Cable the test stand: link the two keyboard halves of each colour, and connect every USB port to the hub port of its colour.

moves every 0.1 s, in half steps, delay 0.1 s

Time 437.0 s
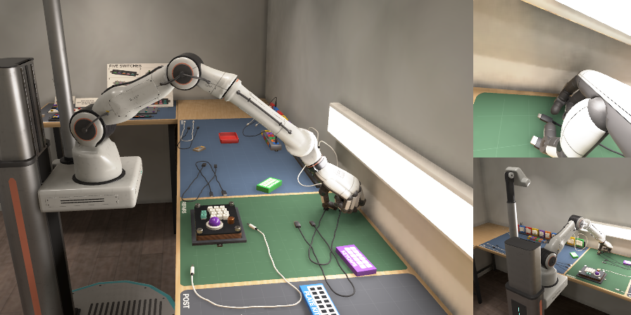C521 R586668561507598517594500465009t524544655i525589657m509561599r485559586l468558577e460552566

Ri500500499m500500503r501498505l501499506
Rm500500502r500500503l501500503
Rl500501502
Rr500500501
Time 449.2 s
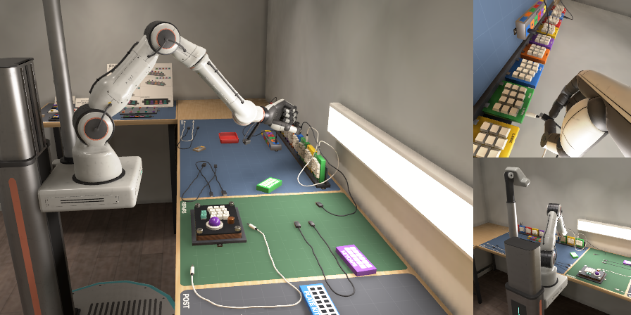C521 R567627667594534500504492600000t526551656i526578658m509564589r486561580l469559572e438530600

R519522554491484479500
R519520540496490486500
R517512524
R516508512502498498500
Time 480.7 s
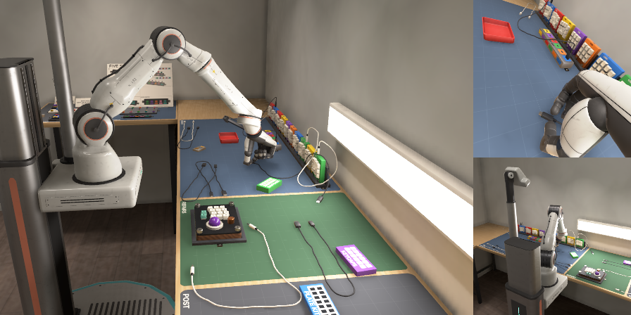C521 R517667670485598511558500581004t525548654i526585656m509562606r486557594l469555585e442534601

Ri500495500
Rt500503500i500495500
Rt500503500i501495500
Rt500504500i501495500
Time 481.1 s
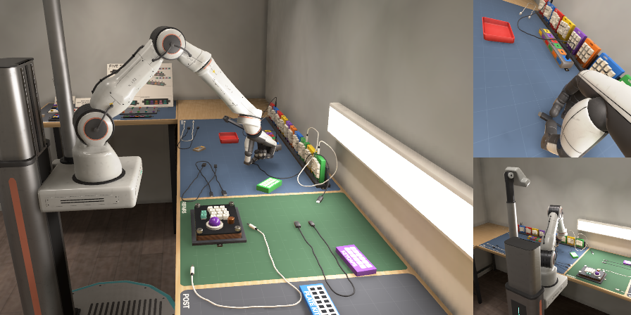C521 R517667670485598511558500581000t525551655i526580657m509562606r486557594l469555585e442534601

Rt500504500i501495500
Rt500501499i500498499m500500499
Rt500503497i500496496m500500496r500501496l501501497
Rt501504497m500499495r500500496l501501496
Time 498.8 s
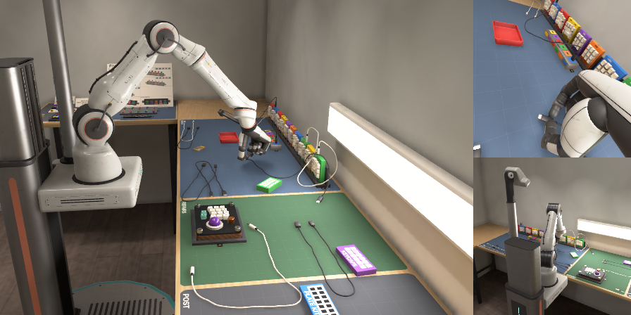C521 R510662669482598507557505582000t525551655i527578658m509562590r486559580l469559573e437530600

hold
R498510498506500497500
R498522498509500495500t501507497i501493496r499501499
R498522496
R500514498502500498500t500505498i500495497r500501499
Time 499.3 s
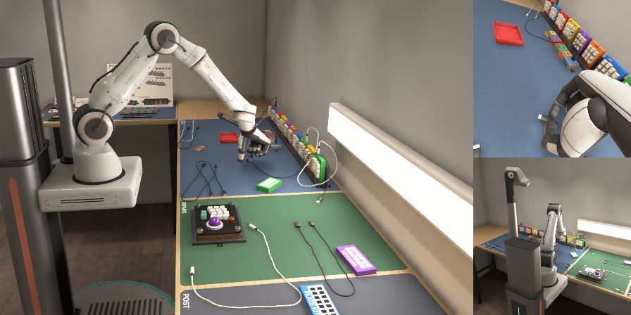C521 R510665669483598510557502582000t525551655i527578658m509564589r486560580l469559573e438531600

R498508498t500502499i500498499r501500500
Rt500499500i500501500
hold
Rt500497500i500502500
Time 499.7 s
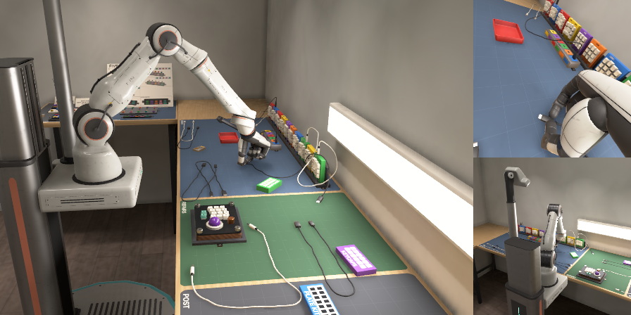C521 R510668669484598510557501582000t524550655i526578658m509564589r486561580l469559572e439531601

Rt500495500i499507500m500499504r499499502l500499502
Rt500492500i499511499m500499508r499499505l501496504
Rt500496500m500499508r500498505l501497507
Rt500499500m500500509r500498509l501499504
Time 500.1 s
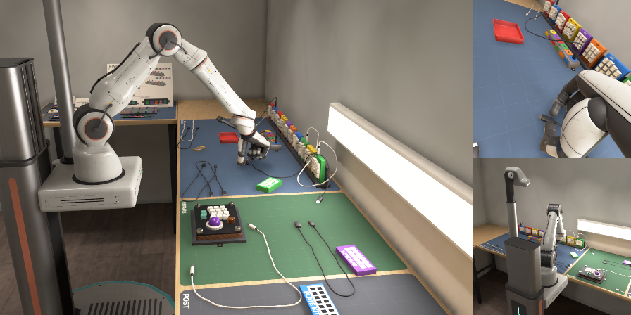C521 R510668669484598510557501582008t524545655i526585657m509563593r486559582l469557575e439531601

Ri499501500m500499508l501500503
Rm500499506r500499507l500500502
R500500498m499500503r500500503l500500502
R500502498m499500502r500500502l500500502
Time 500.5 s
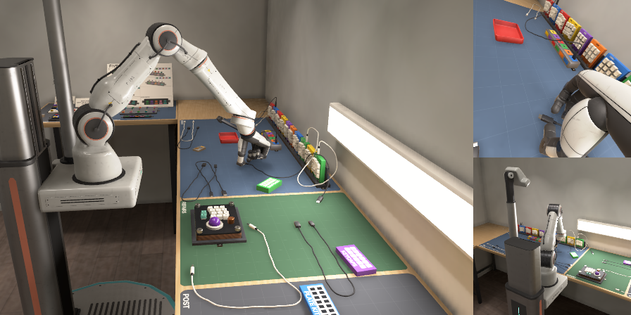C521 R510668669484598510557501582011t524544655i525590657m509562603r486557591l470556580e439531601

R498504498i500499500l501500502
R498502498m500500501l501500503
hold
hold
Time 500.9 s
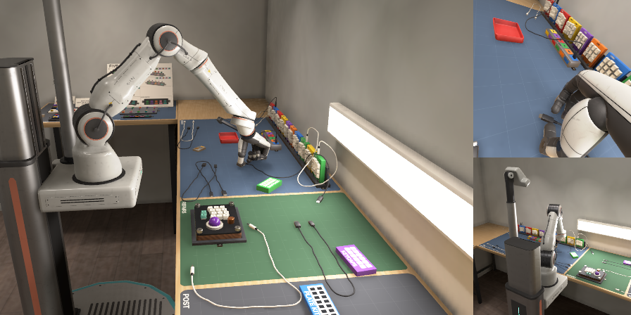C521 R510668669484598510557501582010t524544655i525590657m509562605r486557594l470556583e439532601

R498500500495500505500t500501500
R498500500489500507500t500503500i500497500
R498500498491500505500t500505500i500495500
R498500496
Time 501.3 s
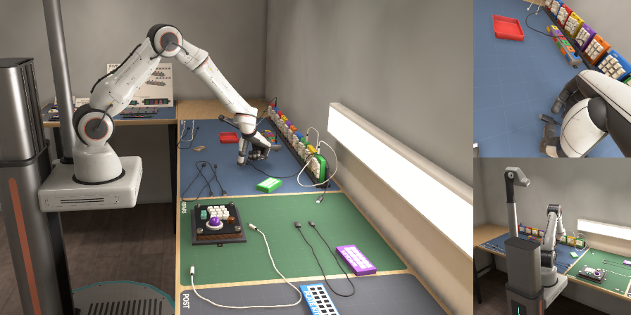C521 R510668669481598506557506582008t524546655i525588656m509562605r486557594l470556584e440532602

Rt500503500i501495500
Rt500502500i501495500
Rt500502500
Rt500503500i500496501
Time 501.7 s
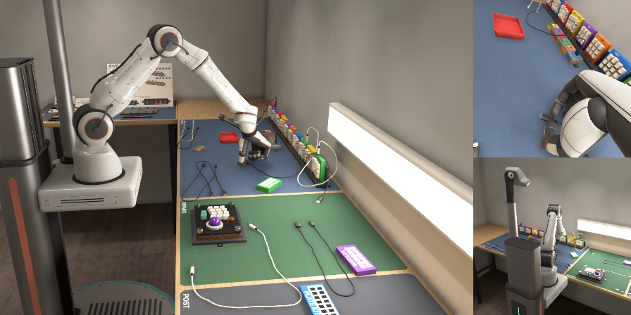C521 R510668669480598505557507582001t524550655i526582656m509562605r486557594l470556584e439533602

Rt500504500i500496501
Rt500499500i500495501
Rt500501499i500499499
Rt500504497i500498497m500500497r500500497l500500498
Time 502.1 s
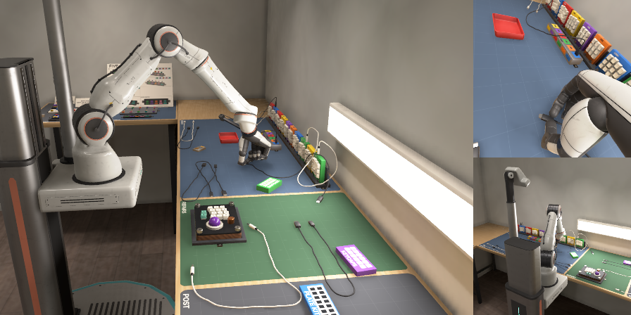C521 R510668669481598505557507582000t524550655i526579657m509562605r486557594l470556584e439532602

Ri500499498m500500495r500500496l500500496
Rt501505498i501496499r500500496
Rt501505499m500500495r500500496l501501496
Rt501506498i501495498m500500496r500500496l501501497
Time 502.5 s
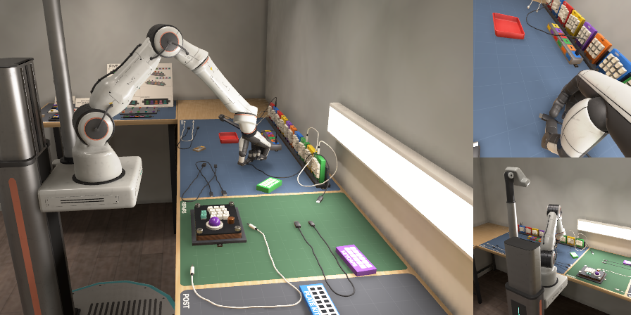C521 R510668669480598505557507582000t524552654i526579656m509562600r486557589l469556580e439533602

R498498498500500498500i500494498m500500496r500501496l501501497
R496498500498500486500t501507497i501494497m500500496r500501496l500501497
R496498500495500472500i501493497m500500496l500501497
R494498501488498467500t501508497m500500496r499501497l500501497
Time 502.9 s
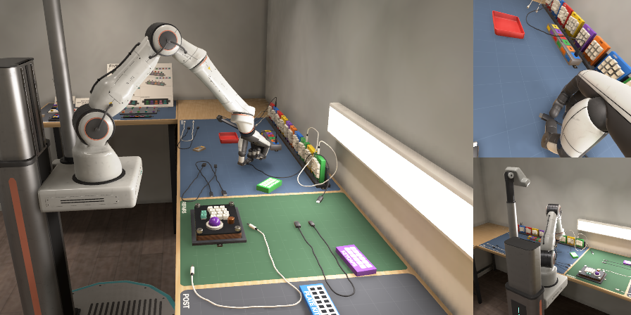C521 R510668669487599504557504582000t525552654i526579657m509562595r486558584l470558576e438531602

R494496499486498469500i501493496m500501497r499501497
R496496498499500492500m500501497l500501498
R498496496512500517500m500502498r500502498
R503496494520500530500
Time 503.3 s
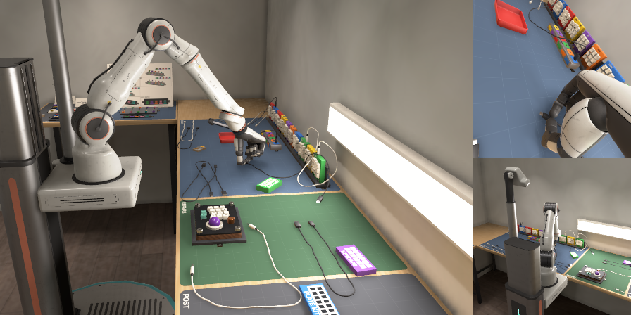C521 R510668669499600501557500582000t525554654i526579657m509563590r486559581l469559573e433528603

R504496496522500532500
R502496496524500529500t500505498i502492496m500500499r500502499
R501494494525500527500t499504499i501493496
R503494494528500529500t500505498
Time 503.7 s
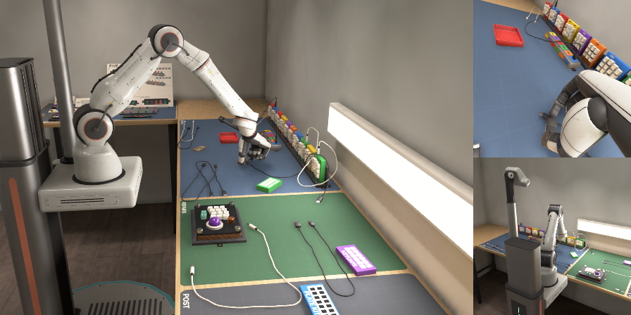C521 R509667669477596516557500582000t525554654i526579657m509564589r486561580l469559573e440533600

R503496494528500529500i502492495
R503498494527498527500i502492495
R501498494527498525500
R502498496520500518500
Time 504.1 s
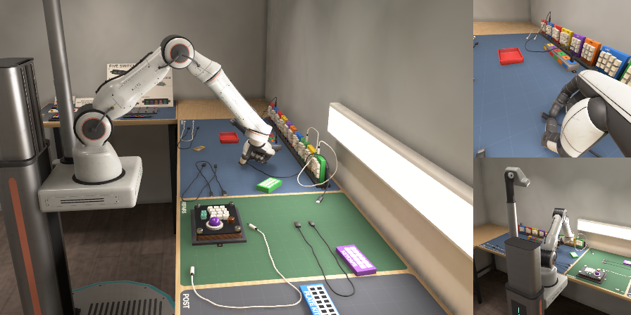C521 R509666669459585533556495582000t525554654i527579657m509564589r486561580l469559572e450541596

R500498498509500509500
R496498500495502495500t499504499i501493496
R492498503484502480500t499501500i501495497
R491496505477502473500m500500501r499499500
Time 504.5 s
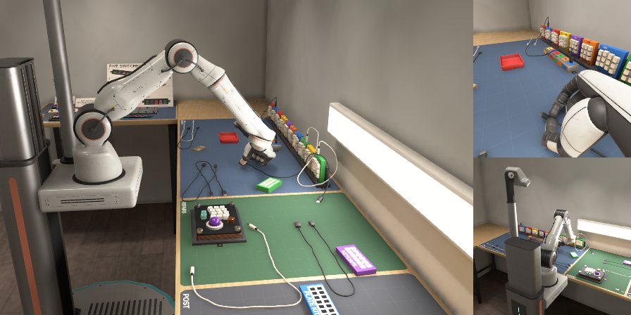C521 R509667669457583536557494582000t525554654i526579657m509564589r486561580l469559572e453544595

R491498505475502473500t499502500
R490500503475502473500t499503499i500494496
R490500503472500471500t500504499i501493496r500501499
R490498503472500471500t500505498i501492495
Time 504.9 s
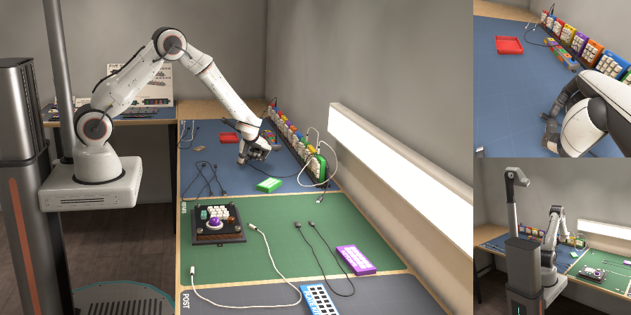C521 R508667670476595520557497582000t525553654i526579657m509564590r485560580l469559573e443535598

R493498505474500471500m500500499
R493500505478500470500
R492500503481500474500t500504499i501494496
R494500499488500483500t500501500i501498499m500500501
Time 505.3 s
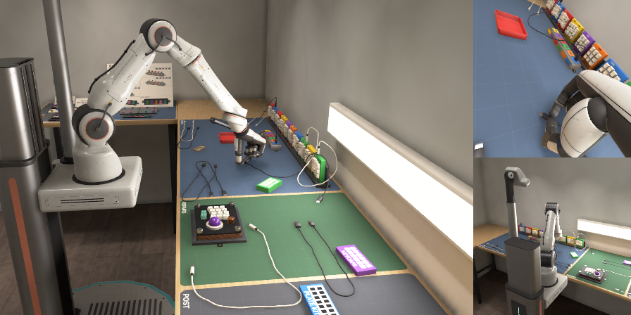C521 R508668670496600503557500582000t525553654i526579657m509564589r486561579l469559572e434528602

Rt500499500i500501500m500500501
Rt500498500i500501500
Rt500498500i499502500
Rt500497500i499503500
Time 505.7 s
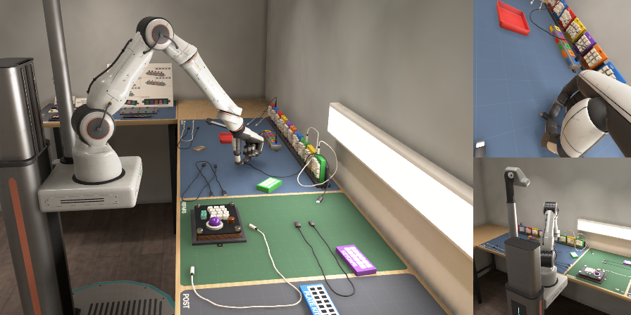C521 R508668670501600499557500582000t525552654i526580657m509564590r486561579l469559572e432527603

Rt500494500i499508500m500499502r500499502l500499502
Rt500491501i499509500m500499508r500500505
Rt500495501i499506500m500498510r500499506l501498507
Rm500499510r500495506l501499504
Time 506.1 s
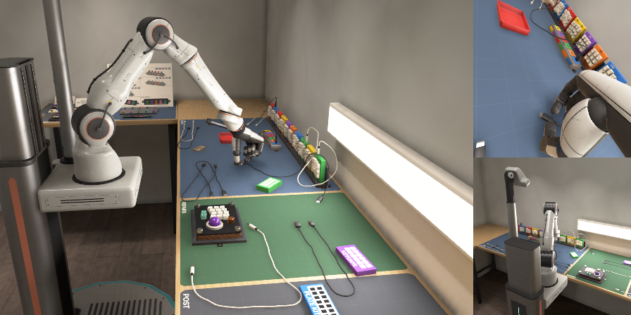C521 R508668670501600499557500582010t525544655i525588657m509563595r486561583l468558575e432527604

Rt500501500m500500503r500496506l502497505
Rm500500503r500501505l501498504
R498496498500500502500m500500503r500501505l501498504
R500490498505500507500r500500503
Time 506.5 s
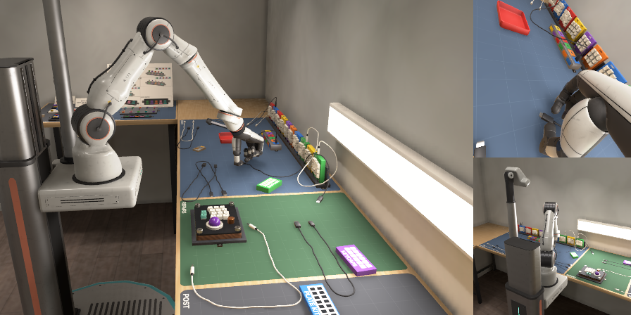C521 R508668670501600499557500582010t525544655i525589657m509562602r486558591l470555581e432527604

R504482498512500515500m500500503r500499502l500500502
R513470490517500522500
R520464485517500524500r500500501l500501501
R514474486510500515500
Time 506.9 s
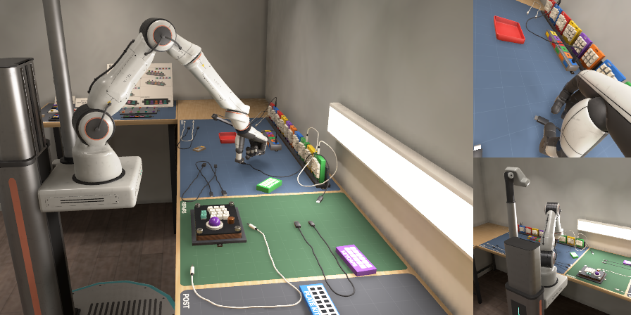C521 R509664669489599508557500582010t525544655i525590657m509561605r486557593l469555584e434528601

hold
hold
hold
R488506501498496502500
R478516505495494505500
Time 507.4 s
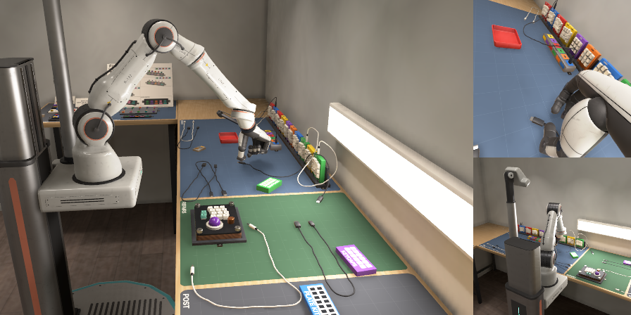C521 R510662668484598511557500582010t525544655i525590657m509561605r486557594l469555584e436529599

R480522504493492505500
R488520501493494505500
R496516498496496502500
R498512498
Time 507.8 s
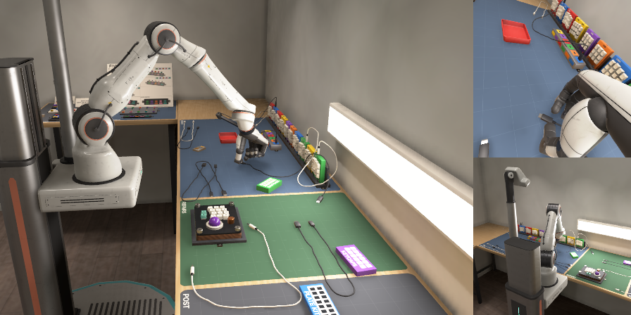C521 R507666669480598505553507585010t525544655i525590657m509561605r486557594l469555584e438531601

R498508498500500500500
R498504500
hold
R498502498
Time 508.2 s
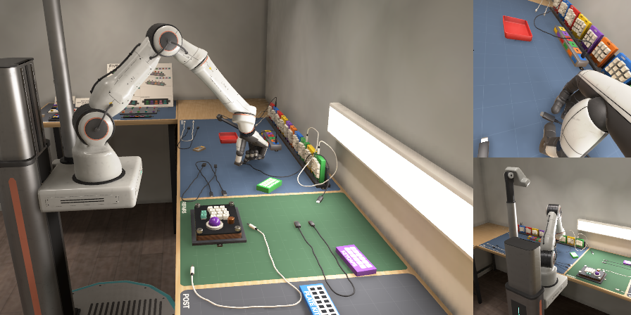C521 R507668669480598504552507585009t525544655i525589656m509561605r486557594l469555584e439532602

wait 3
R498502496t500503500i500498501
Rt500505500i501496501
hold
R496504496t500503500i500495501
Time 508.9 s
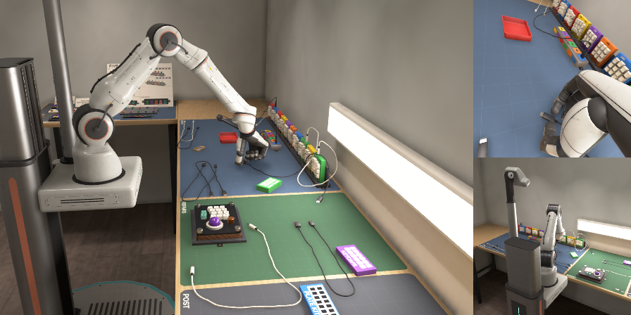C521 R507668669480598504553507585004t525548655i526586656m509561605r486557594l469555584e439532602

Rt500503500i500496501
Ri500496501
Rt500503499i501495500
Rt500504499
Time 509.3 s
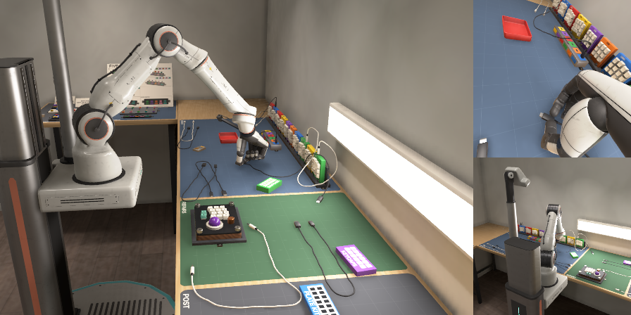C521 R507668670480598505553507585000t525551655i526581657m509561605r486557594l469555584e439532602

Rt500500499i500499500
Rt500502499i500498499m500500498r500500498l501501499
Rt500503498m500500496r500500496l501501497
Ri500497499m500499495r500500496l501501496
Rt500504499m500500495r500500496
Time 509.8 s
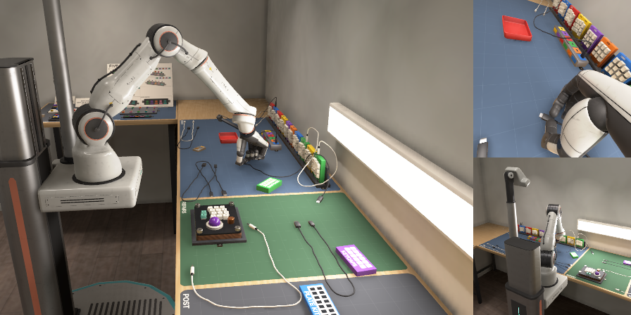C521 R507668669480598504553507585000t525552654i526580656m509561602r486557591l470556582e439532602

Ri500496498m500500495r500500496l500501497
Rt501505498i501495498m500500496r500500496l500501497
R498500496t501506498i501494498m500500496r500501496l500501497
R498494496t501506497m500501497
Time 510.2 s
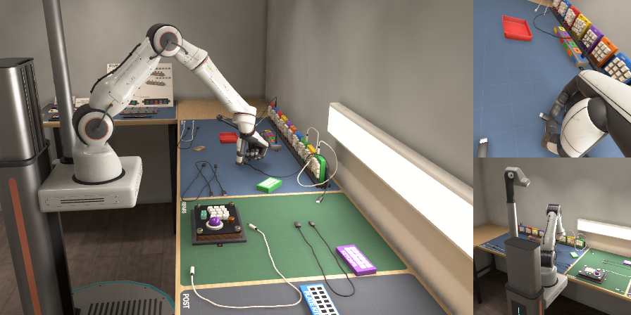C521 R507668669480598504553507585000t525552654i526579656m509561596r486557586l470557578e439532602

R496486496t500507497i501493497m500501499r499502499
R498474498t501508497i502492496
R498466498t501509496m500501499r500501499l501500499
R498476498t501508497i501492496m500501497r500501497l500501498
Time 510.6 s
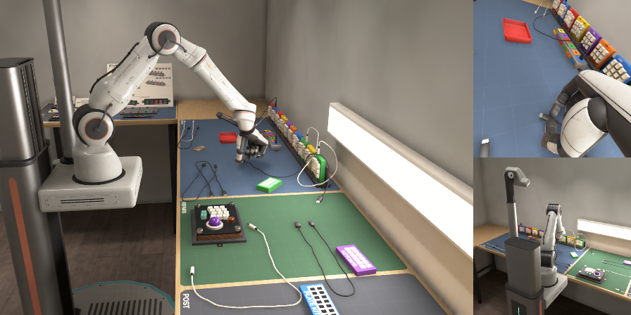C521 R507665669480598504553507585000t525552655i526579657m509562595r486559584l469558577e438531601

R498490498m500501496r500501496l500501497
Rm500501497
Rm500501498r499501498l500501498
Rt501509496i502491495
R498496498t501512494i502488493l501500500
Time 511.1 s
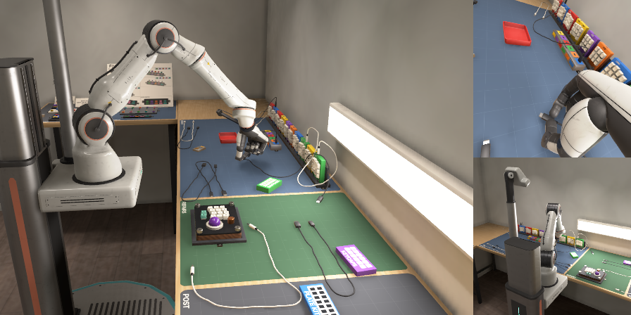C521 R507663669480598504553507585000t525552655i526579657m509564590r485560580l469559573e436530601

R500494498t501513494
R500494498i503486493
R498494498t502514493i503486492
R498492498t502515493i503485492
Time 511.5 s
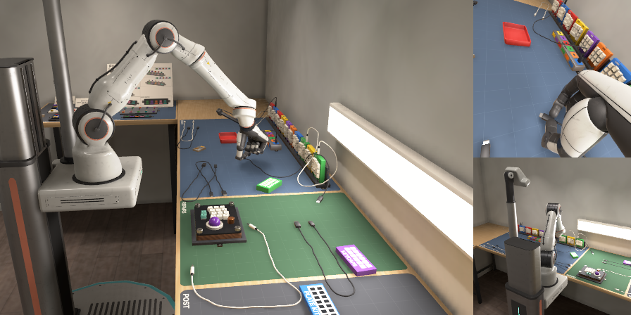C521 R507662669480598504553507585000t525552655i526579657m509564590r485560580l469559573e436529601

hold
hold
hold
R498510498504500498500t501512494i502488493m500500499r500501499l500500499
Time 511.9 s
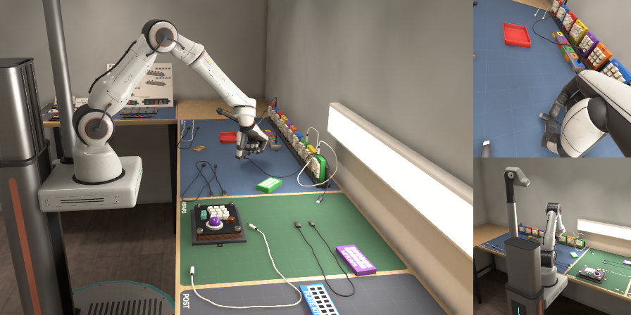C521 R507662669480598504552507585000t525552655i526579657m509564590r485560580l469559573e436529601

R498522498507500495500t501509495i502490494
R498526496507500493500t501509496i502491495
R500518498503500488500
R496512498496500480500
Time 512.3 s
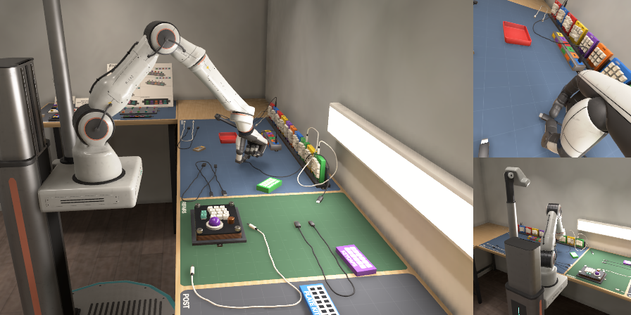C521 R507666669484598508552502585000t525552655i526579657m510564589r485561579l468559572e437530601

R494506501487500473500t500507497i501493496
R494500501482500470500i501492495
R494498503482500470500t501508497
R496496500485500474500i502491495
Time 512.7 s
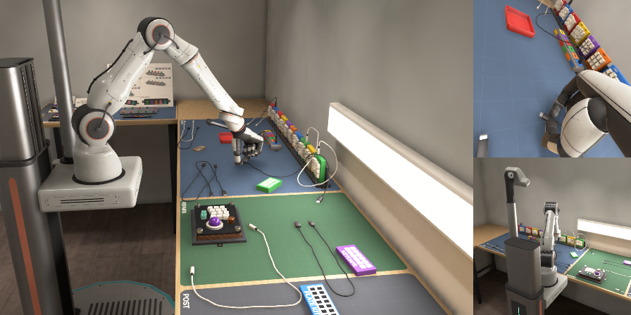C521 R507668669503600498552500585000t524552655i526579657m510564589r485561579l468559572e432527603

R496498498485500480500t501509496
R496498496490500487500
R498498498498500496500t501508497
R500496498502500504500
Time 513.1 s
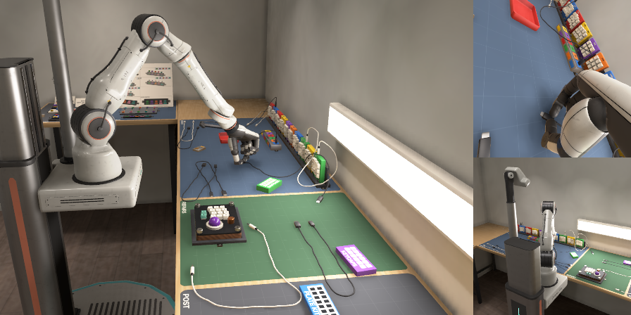C521 R507667669515598490553500585000t525552655i526579657m510564589r485561579l468559572e428525605

R502496498505500509500
R502496496507500511500t500507497i501492495
R502496496512500517500t500504498i501495497
R502496496515498524500m500499501r500500501l501500501
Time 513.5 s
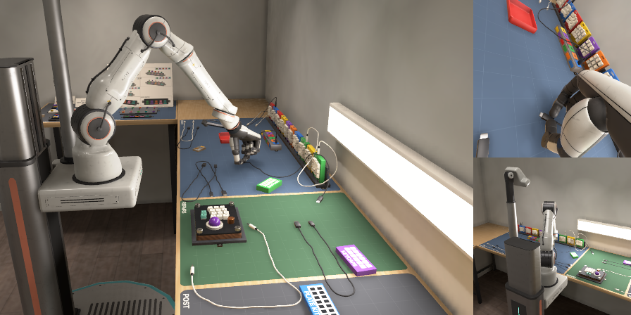C521 R507667669508600495553500585000t525552655i526579657m510564589r485561579l468559572e429525604

R503494494519498528500m500499502
R505494491522500530500r500499501l501499502
R505494493524500529500l501500501
R507496493526500529500t501506498i501494496m500501499r500500499l501500500
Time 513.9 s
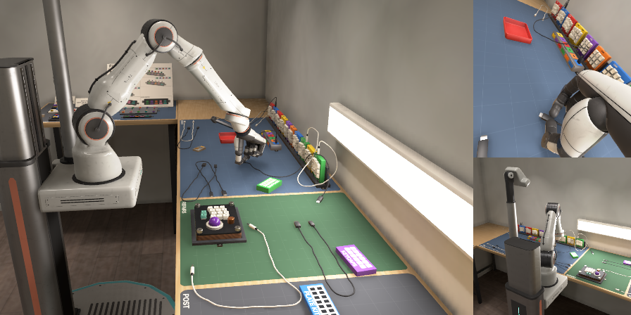C521 R507666669488599508552499585000t525552655i526579657m510563591r486560581l469559574e435529601

R507496493528500529500i501493496
R507496493527498527500t501507497i501492495l500500499
R507496493527498527500t500508496r500501499
R505498491529498527500
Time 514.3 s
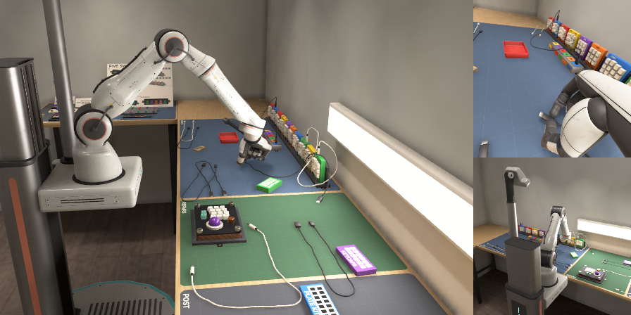C521 R507666669467591526552494585000t525552655i526579657m510564590r486561580l469559573e445536597

R505498493527498525500m500500499
R505498495521498524500
R502498498507500511500
R494498501491502489500
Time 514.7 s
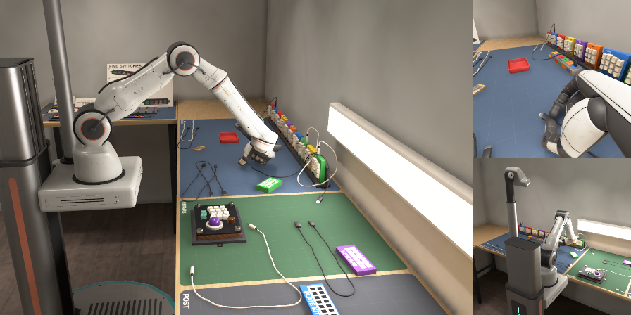C521 R508665669452578539552490585000t525552655i526579657m510564589r486561580l468559573e454546594

R489496505481502474500
R489496505476502471500t501507497l501501500
R491498505474504471500t501508497
R491498505476504471500
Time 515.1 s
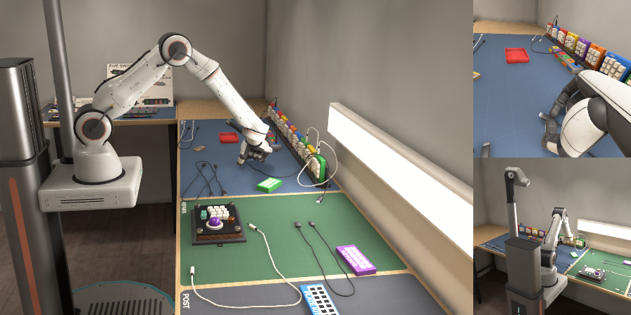C521 R507666669467590528552493585000t525552655i526579657m510564589r486561580l469559572e448539596

R489498505476502471500
R488498503474500471500
R491498505474500469500
R491500505476500469500
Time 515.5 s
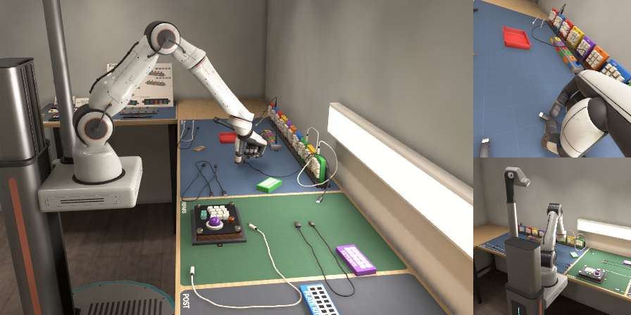C521 R506666669487599512553497585000t525552655i526579657m510564589r486561580l469560572e438530600

R491502505476502471500
R491502505476502471500
R492500503483500478500t500504499i501496498
R494498499491498489500t501500500i500499500
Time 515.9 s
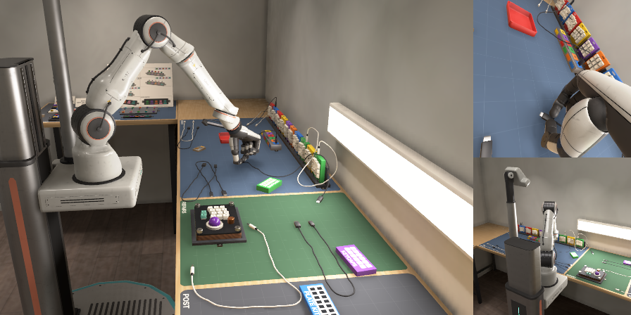C521 R506667670509599495553500585000t525552655i526579657m510564589r486561580l469560572e429526604

R498500496t500499500i500501500
Rt500498500i500502500
Rt500497500i500503500
Rt500493500i499508500m500498507r500497504l501497504
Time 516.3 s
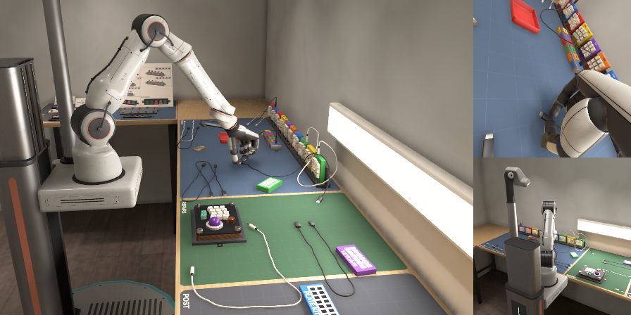C521 R506667670511599492552501585001t525550655i526581657m510564589r486561580l469560572e428525605

Ri499508499m500497510r500498505l500498504
Rt499496499m499499512r500497509l501497507
Rm499500509
Rm500500503r500500505l500500502
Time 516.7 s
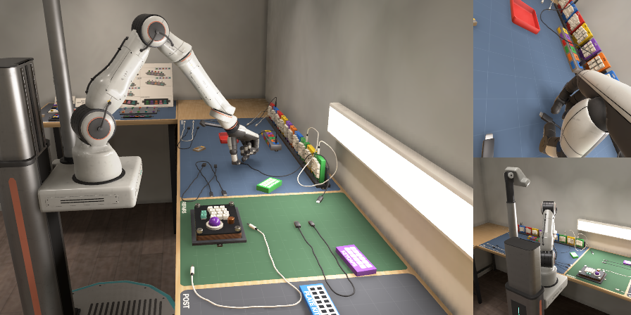C521 R506667670511599492552501585009t525544655i525589656m509562601r486558587l469556579e428525605

R500494500504500504500m500500503r500500503l500500502
R500488500510500513500r500500503l500500502
R504482496513500521500r500500503
R509480489515500524500r500499502l501500502
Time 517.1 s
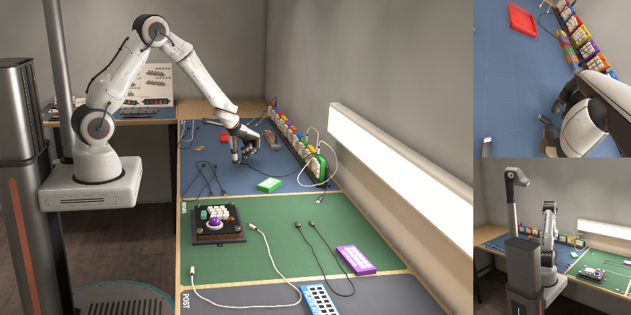C521 R506666670505600497552500585010t524544654i525589656m509561604r486558592l469556582e429525604

R515478488515500526500m500500501l501500502
R518478486515500526500l501500502
R516482486515500522500
R509490491
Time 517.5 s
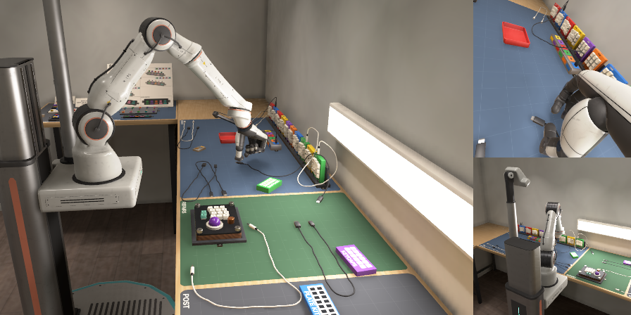C521 R508661669487599508552501585010t524544655i525589656m509561605r486557594l470556584e434527600

hold
hold
hold
R488508501
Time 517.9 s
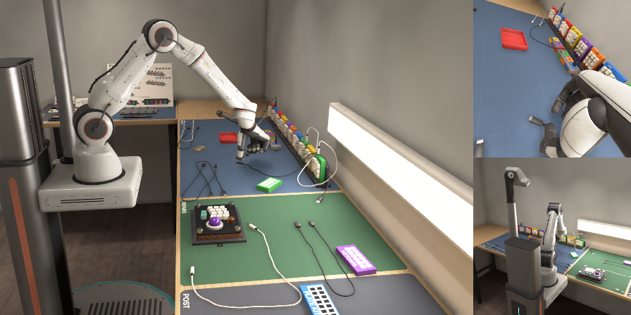C521 R509661668484598510552500585010t524544655i525589656m509561605r486557594l470556584e436529599

R478518505500498500500
R478524505500496500500
R486522504500494500500
R492520499
